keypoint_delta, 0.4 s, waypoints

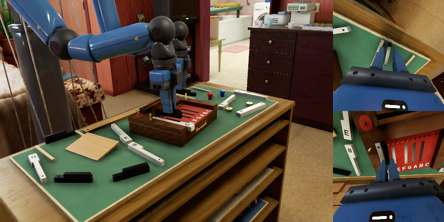R -5 321 801, 6 100 1, 56 -4 83, 10. L 41 373 1179, 0 100 -1, 49 1 87, 28. Base. Camera 423, -2 38 92, 100 5 0

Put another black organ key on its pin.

R496507498506499509495500493 L500509499487500476514500525 B500500500
